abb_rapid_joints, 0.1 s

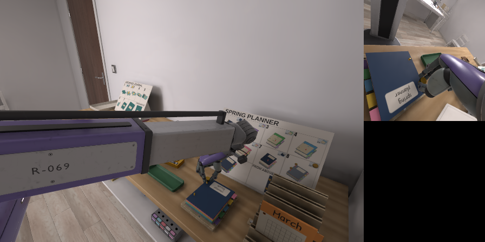R joints -3 80 241 24 -108 -139, 661 89 64, 0 0 -100, -80 60 0, 11, tips 15 33 122, 24 57 122, 6 61 123, -8 29 64, -17 31 56. Torso joints 693. Base. Camera 321 -305 517, 46 80 -38, 87 -49 1
MoveAbsJ [-2.7,79.8,240.9,23.8,-108.5,-138.9], vmax, fine, tool0;
g_MoveTo 11.4;
Set_thumb [14.6,32.7,121.9];
Set_index [23.7,57.1,121.6];
Set_middle [6.0,61.0,122.6];
Set_ring [-7.7,28.9,64.1];
Set_little [-16.9,30.5,56.4];
Set_torso [693.4];
Set_base [0.0,0.0,0.0];

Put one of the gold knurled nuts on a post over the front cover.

MoveAbsJ [-2.6,79.5,241.0,23.7,-108.3,-139.1], vmax, fine, tool0;
g_MoveTo 0.2;
Set_thumb [15.4,45.9,117.6];
Set_index [22.7,52.9,120.4];
Set_middle [5.6,51.3,118.5];
Set_ring [-8.0,29.2,62.4];
Set_little [-16.3,30.5,57.3];
